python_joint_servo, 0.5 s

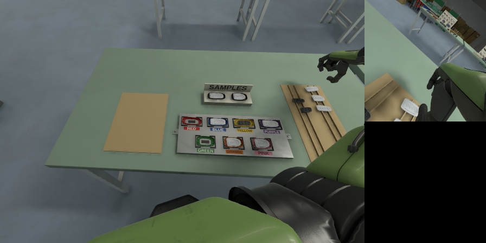R joints -56 109 39 42 116, 433 -726 83, -1 -3 -100, 98 -18 0, 22, tips 17 21 107, 17 73 107, 6 44 74, -10 40 66. Torso joints 571. Base. Camera 117 -21 530, 52 -16 -84, -29 -96 0
arm.servo_j([-0.984, 1.900, 0.689, 0.742, 2.026])
arm.gripper.move(0.022)
arm.move_thumb(0.017, 0.021, 0.107)
arm.move_index(0.017, 0.073, 0.107)
arm.move_middle(0.006, 0.044, 0.074)
arm.move_ring(-0.010, 0.040, 0.066)
torso.move(0.571)
base.move(0.000, 0.000, 0.000)

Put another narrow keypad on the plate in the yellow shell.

arm.servo_j([-0.983, 1.906, 0.669, 0.767, 2.031])
arm.move_ring(-0.010, 0.041, 0.066)
torso.move(0.513)
